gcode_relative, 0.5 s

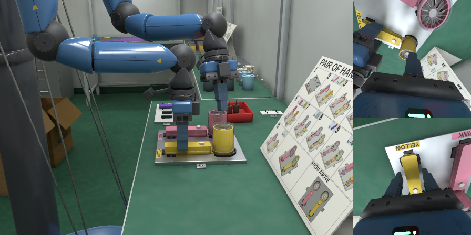R 410 -139 847, -1 0 -100, -8 100 0, 52. L 520 -89 931, 11 -30 -95, 94 35 0, 0. Base. Camera 462 -999 1201, -7 95 -31, 100 7 -2

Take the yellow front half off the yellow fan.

T1 G91 G1 X0.5 Y-0.2 Z-6.4 A0.0 B0.0 C0.0 S24.3
T2 G91 G1 X3.5 Y-43.1 Z-19.7 A-9.4 B-3.4 C-9.9 S1.0
